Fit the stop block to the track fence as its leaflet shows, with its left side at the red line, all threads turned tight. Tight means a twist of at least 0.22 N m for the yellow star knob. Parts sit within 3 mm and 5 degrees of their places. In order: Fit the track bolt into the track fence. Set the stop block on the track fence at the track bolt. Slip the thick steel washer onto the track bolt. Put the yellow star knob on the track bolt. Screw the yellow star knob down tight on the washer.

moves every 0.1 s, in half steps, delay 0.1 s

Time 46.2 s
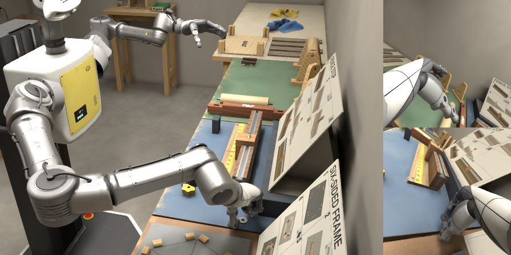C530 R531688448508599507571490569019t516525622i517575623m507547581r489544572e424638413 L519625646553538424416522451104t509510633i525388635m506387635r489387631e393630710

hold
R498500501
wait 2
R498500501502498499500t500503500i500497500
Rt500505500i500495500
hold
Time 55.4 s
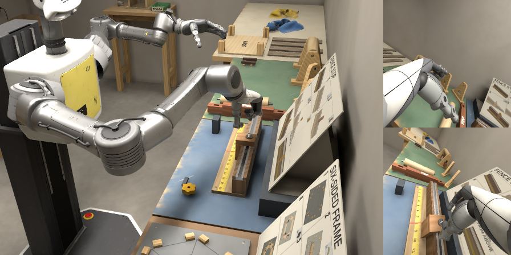C530 R540655520507599508571490570018t516526622i517575624m507547580r489544572e456623437 L519625646553538424416522451104t509510633i525388635m506387635r489387631e393630710

Rt494470510i499531508
Rt495473503i501524501
hold
Rt499492498i501503499
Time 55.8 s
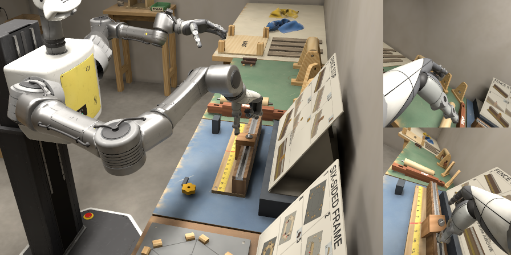C530 R540655520507599508571490570064t510498635i515609635m507547580r489544572e456623437 L519625646553538424416522451104t509510633i525388635m506387635r489387631e393630710

hold
hold
R482498486500494500500t501506501i500498500
R465498470498488501500t502510501i500495500
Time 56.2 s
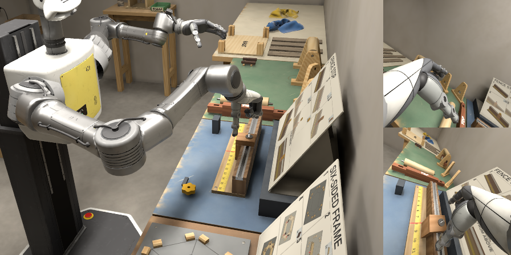C530 R539655520507599508570490570071t509490633i516609635m507547580r489544572e456623437 L519625646553538424416522451104t509510633i525388635m506387635r489387631e393630710

R448498452496482501500t502512501i500493500
R435500441496476501500t502510500i500496499
R427500434497472503500t502510500i500497498
R422500432495470505500t502510500i500495499e444490453
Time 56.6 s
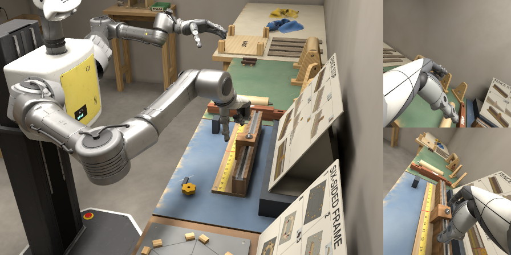C530 R527655509506600506559491580052t511504634i517599636m507547580r489544572e448623428 L519625646553538424415522451104t509510633i525388635m506387635r489387631e393630710

R422500432495470503500t502509500i500493500e440488454
R422498432495470503500t501503500i500490500
R421500430495470505500t501503500i500496500
R424506431495470505500i499496500
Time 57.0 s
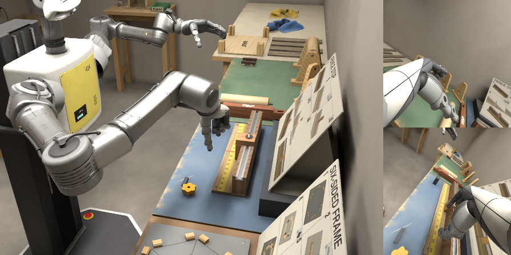C530 R511655494503600503540495592038t512513634i517589636m507547580r489544572e435621418 L519625646553538424416522451104t509510633i525388635m506387635r489387631e393630710

R430528438495474505500t500501500i500498500r500500499
R438552446497478505500t500505499i500493499m500500497r500500497
R456570460497484503500t500499500i500499500m500500501r500499500
R472574474497488503500t499500500i500498500m500500501r500500501
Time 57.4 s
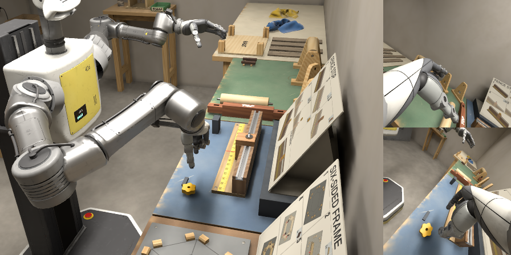C530 R497663482501600501523499597032t513517634i516584635m507547578r489544570e422623411 L519625646553538424415522451104t509510633i525388635m506387635r489387631e393630710

R482562486t500498500i500502500e486522493
R487544491501496502500e491514496
R492522494500498500500i500502500
hold
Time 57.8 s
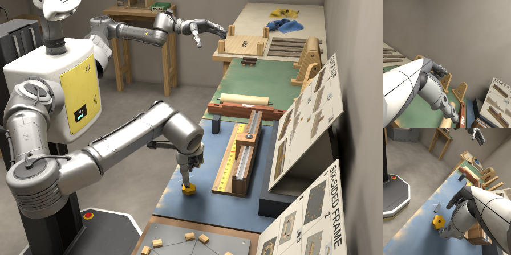C530 R494675479500600501518499598035t513515634i516586635m507547580r489544571e418628409 L519625646553538424415522451104t509510633i525388635m506387635r489387631e393630710

hold
hold
hold
R500518500
R500538500
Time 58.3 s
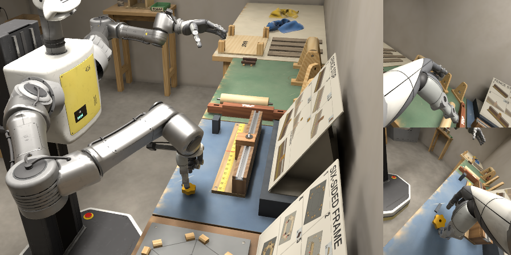C530 R494676479500600500518500598035t513515634i516587635m507547580r489544571e418629409 L519625646553538424416522451104t509510633i525388635m506387635r489387631e393630710

R500544500
R498538501
R498522501
hold
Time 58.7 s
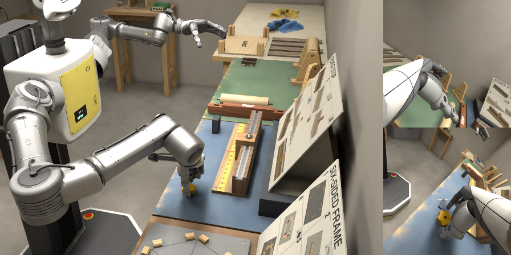C530 R494685479500600500518500598035t513515634i516587635m507547580r489544571e418633409 L519625646553538424416522451104t509510633i525388635m506387635r489387631e393630710

hold
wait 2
R498500499498500501500t500503500i500496500
Rt501504500i500495500
R499498498i500495500
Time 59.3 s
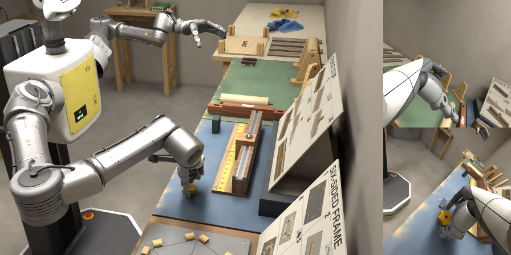C530 R494685479500600500518500598034t513516634i516586635m507547580r489544571e418634409 L519625646553538424416522451104t509510633i525388635m506387635r489387631e393630710

Rt500503500i500495500
R498498499i500495500
Rt500503500i500495500
Rt501503500i500495500
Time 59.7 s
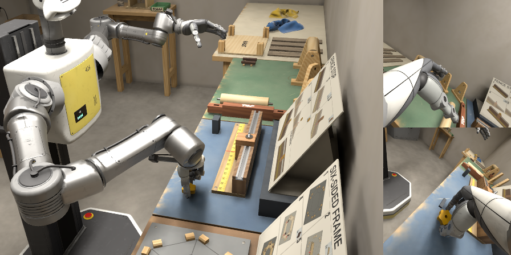C530 R494685479500600499518501598027t514520634i516579635m507547580r489544571e418634409 L519625646553538424416522451104t509510633i525388635m506387635r489387631e393630710

Rt501503500i500495500
Rt500501500i500497499
Rt500506499i500494498m500500498r500500498
Rt501511499i501490498m500500496r500500497
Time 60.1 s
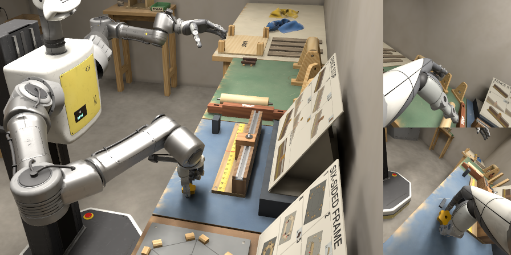C530 R494685479500600499518501598025t514520634i516576635m507547580r489544571e418634409 L519625646553538424416522451104t509510633i525388635m506387635r489387631e393630710

Rt500512498r500500497
Rt501512498i502489498m500500497r500500497
Rt501512498m500500497r500500497
Rt500511498i501488497m500500497r500500497
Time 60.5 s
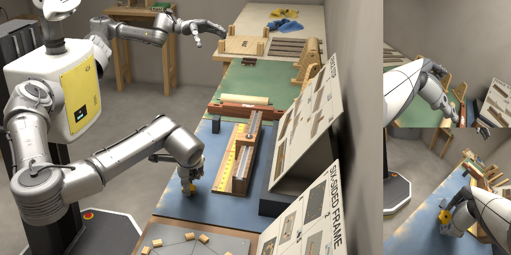C530 R494685479500600499518501598023t514522634i517576635m507547575r489544567e418634409 L519625646553538424416522451104t509510633i525388635m506387635r489387631e393630710

Rt501511498m500500497r500500497
Rt501511498m500500497r500501497
Rt501512498m500500497r500501497
Rt501512498m500500497
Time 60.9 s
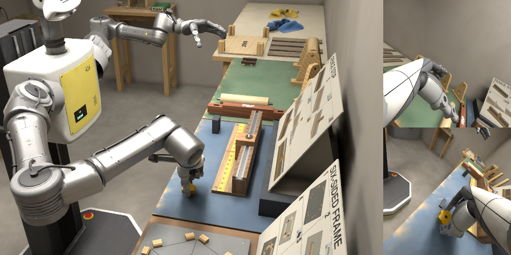C530 R494685479500600499518501598023t514522634i516575635m507547571r489544563e418634409 L519625646553538424416522451104t509510633i525388635m506387635r489387631e393630710

R498496501t501512498m500501497r500501498
R498482501t501512498
R498462499500498500500t501512498m500501499r500501499
R498442499500494500500t500512498
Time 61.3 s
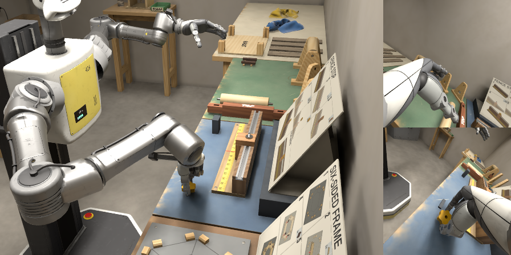C530 R494683479500600499518501598023t514522634i516575635m507548568r489546561e418633409 L519625646553538424416522451104t509510633i525388635m506387635r489387631e393630710

R500426500500492500500t500512498
R503410503500490500500t500512498e520460507
R511402511500488500500t500512498i502489498e531454515
R535422530500484500500t500512498
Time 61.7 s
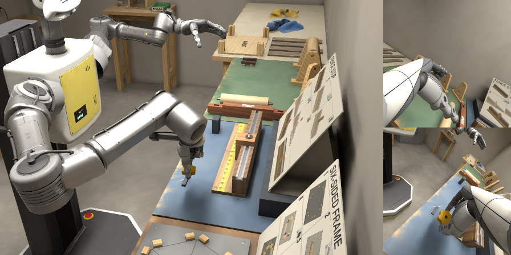C530 R495666479500600499512501599023t514522634i516575635m507548568r489546561e420626410 L519625646553538425416522451104t509510633i525388635m506387635r489387631e393630710

R559448551500482500500t500512498
R574470561501482502500t500512498
R578482566500482500500t500512498
R578488568499482498500t500512498
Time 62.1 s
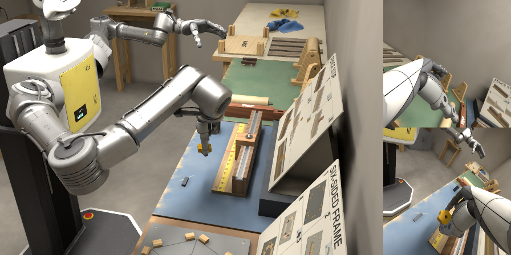C530 R508655490499600500498500600023t514522634i517575635m507548568r489546561e437623420 L519625646553538425416522451104t509510633i525388635m506387635r489387631e393630710

R578490566501482498500t500512498
R578490566501482498500t500512498
R578490566499482498500t500512498e581484603
R573490564499484498500t500512498e571480605
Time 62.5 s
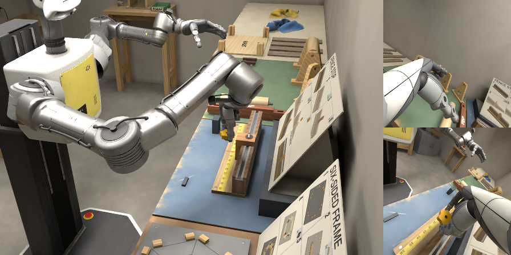C530 R526653505499600500484500599023t514522634i517575635m507548568r489546561e457623438 L519625646554538425416522451104t509510633i525388635m506387635r489387631e393630710

R567490557499486498500t500512498e559480605
R553494544499490498500t500512498
R542498532t500512498
R531502525t500512498
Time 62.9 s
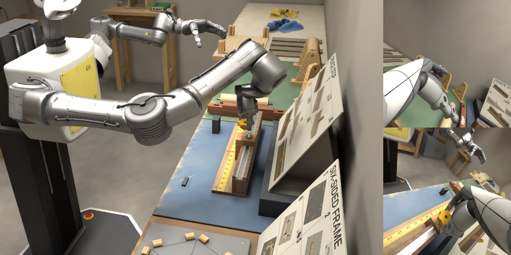C530 R539652517499600500475500597023t514522634i517575635m507548568r489546561e470618460 L519625646553538425416522451104t509510633i525388635m506387635r489387631e393630710

R526502522t500512498
R514502513499500498500t500512498
R503498503t500512498
Rt500512498
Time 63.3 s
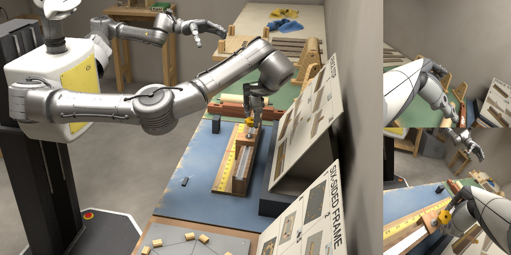C530 R545653521499600500475500597023t514522634i517575635m507548568r489546561e474617470 L519625646553538424416522451104t509510633i525388635m506387635r489387631e393630710

Rt500512498
Rt500512498
Rt500512498
Rt500512498
Rt500512498
Rt500512498
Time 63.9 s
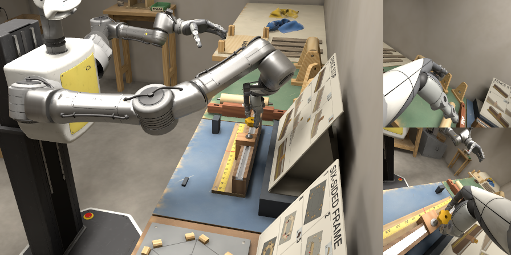C530 R545653521500600500475500597023t514522634i517575635m507548568r489546561e474617470 L519625646553538424416522451104t509510633i525388635m506387635r489387631e393630710

Rt500512498
R496500499t500512498
R492508494t500512498
R487516489t500512498
R489516489t500512498
R492512494t500512498
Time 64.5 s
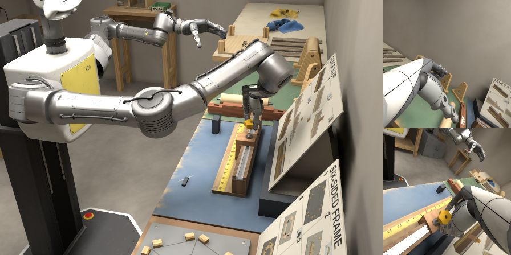C530 R544655520499600500475500597023t514522634i517575635m507548568r489546561e473619468 L519625646553538424415522451104t509510633i525388635m506387635r489387631e393630710

R496510499t500512498
R498510501t500512498
R498510499t500512498
R495510497t500512498
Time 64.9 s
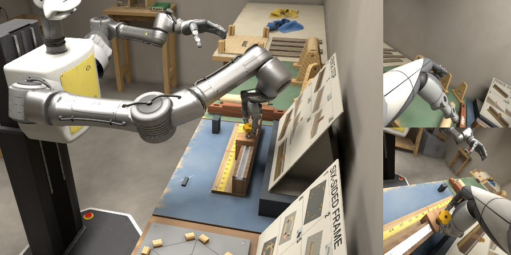C530 R543658520499600500475500597023t514522634i517575635m507548568r489546561e473621466 L519625646553538424416522451104t509510633i525388635m506387635r489387631e393630710

R496510499t500512498
R498508499t500512498
R498504499t500512498
Rt500512498
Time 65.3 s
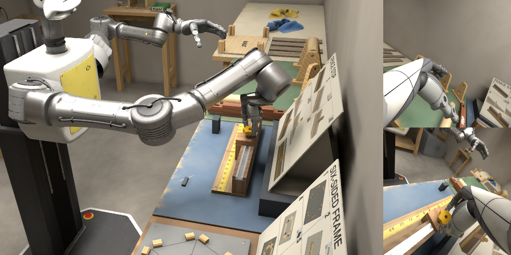C530 R543660519500600500475500597023t514522634i517575635m507548568r489546561e473622466 L519625646553538424416522451104t509510633i525388635m506387635r489387631e393630710

Rt500512498
Rt500512498
R498500499500502500500t500512498
R498500499500518500500t500512498e494502477
